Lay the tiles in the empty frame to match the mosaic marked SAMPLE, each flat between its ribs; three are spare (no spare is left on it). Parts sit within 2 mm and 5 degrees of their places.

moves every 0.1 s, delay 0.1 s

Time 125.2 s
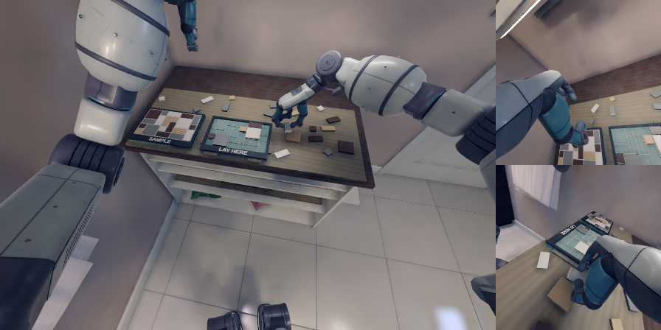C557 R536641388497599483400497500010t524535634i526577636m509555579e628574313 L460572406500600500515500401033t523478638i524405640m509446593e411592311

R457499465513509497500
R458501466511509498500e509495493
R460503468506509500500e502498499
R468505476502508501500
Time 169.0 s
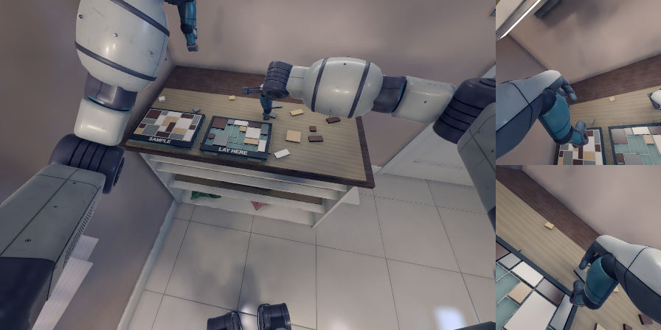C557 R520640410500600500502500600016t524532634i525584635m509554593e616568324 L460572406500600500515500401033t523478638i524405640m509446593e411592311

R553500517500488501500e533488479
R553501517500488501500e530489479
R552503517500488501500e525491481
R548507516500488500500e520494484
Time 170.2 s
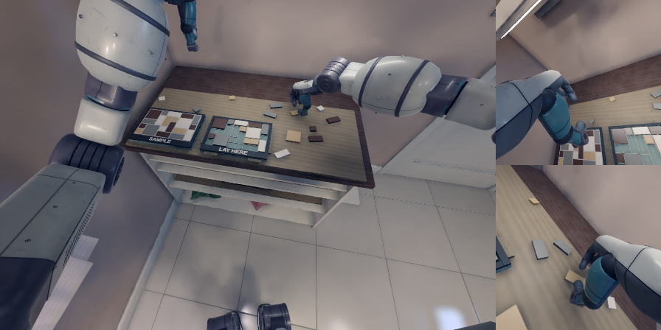C557 R555646421500600500470500596016t524532634i525584635m509554593e635562311 L460572406500600500515500401033t523478638i524405640m509446593e411592311

R500505500
R500510500
R500512499
R500509500t500502500i500498500
R500505500t501505500i501495500
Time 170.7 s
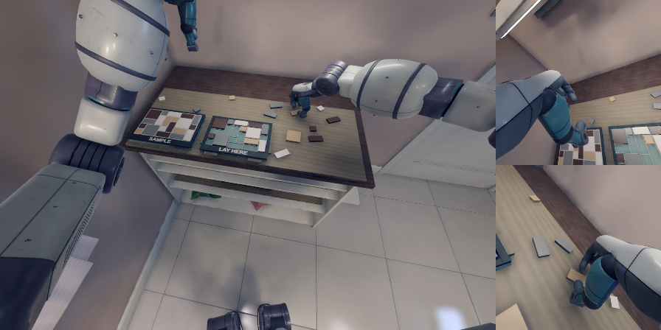C557 R554649421500600500470500596016t524532634i525584635m509554593e634564311 L460572406500600500515500401033t523478638i524405640m509446593e411592311

R500503500i501495500
Ri500495500
Ri501495500
Rt500497500i500499500
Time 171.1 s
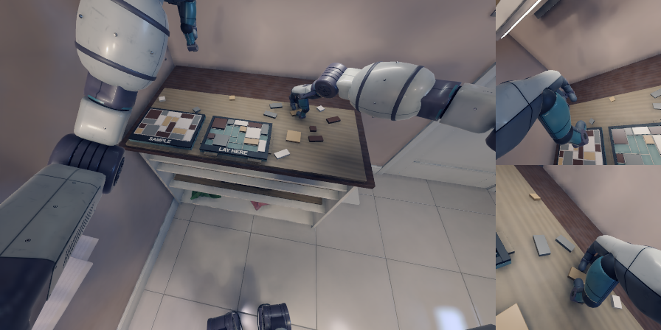C557 R554650421500600500470500596009t524537634i526579636m509554593e634565311 L460572406500600500515500401033t523478638i524405640m509446593e411592311

Rt500500498i501497498m500500499
Rt500503497i500496497m500500496
Rt500507497i501493497
Rm500500496
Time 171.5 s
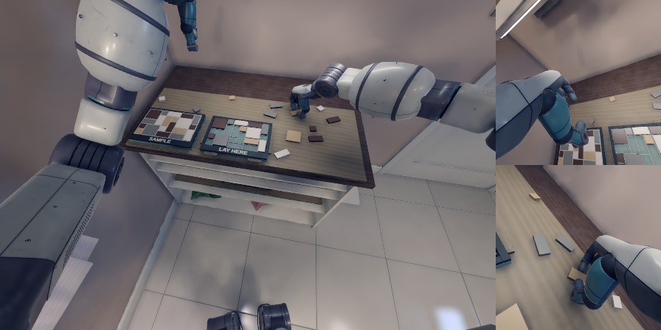C557 R554650421500600500471500596010t524535633i527577635m509554592e634565311 L460572406500600500515500401033t523478638i524405640m509446593e411592311

R500496500m500500496
R500489500m500500496
R494481498500496500500m500500496
R482474492500491500500m500500496
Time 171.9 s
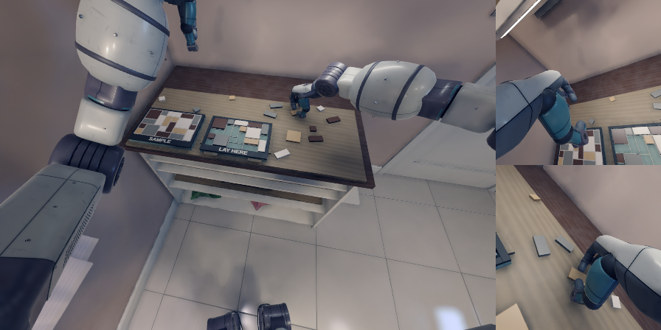C557 R554649421500600500471500596010t524536633i526577635m509554586e634564311 L460572406500600500515500401033t523478638i524405640m509446593e411592310

R468476485500486500500e499488504
R456484480500482500500m500500496e494491508
R450494477499479500500e489497511
R448499477499478500500e486502512
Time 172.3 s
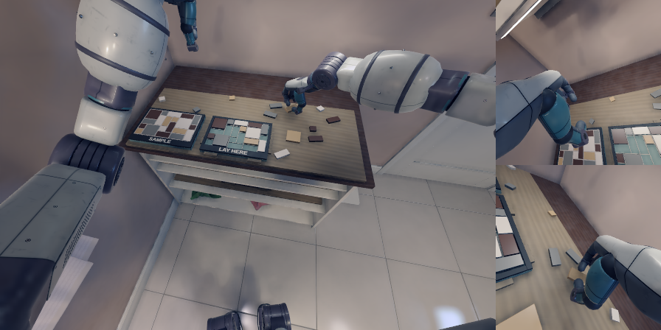C557 R543640416500600500455500589010t524536633i526577635m509554582e634560313 L460572406500600500515500401033t523478638i524405640m509446593e411592311

R449500478500479501500m500501498e484502513
R449500477500479501500
R449500476499479501500
R448500475499479500500
